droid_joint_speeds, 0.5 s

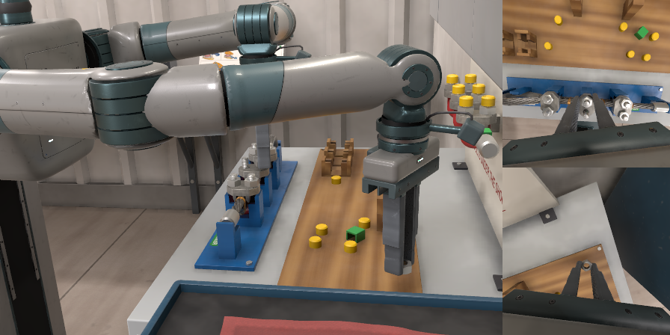R joints 93 22 -90 44 -89 92 -132, 808 -270 53, 0 0 -100, -43 -90 0, 23. L joints 96 21 -85 107 -83 95 -78, 540 29 95, 0 0 -100, 26 -96 0, 32. Torso joints 613. Camera 818 -1006 447, -27 91 -33, 96 26 -6

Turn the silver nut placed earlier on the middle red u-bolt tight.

[0.00, 0.00, 0.00, 0.00, 0.00, 0.00, 0.00, 0.99, 0.06, 0.02, -0.06, 0.03, 0.02, -0.06, 1.23, 1.00, -0.002]
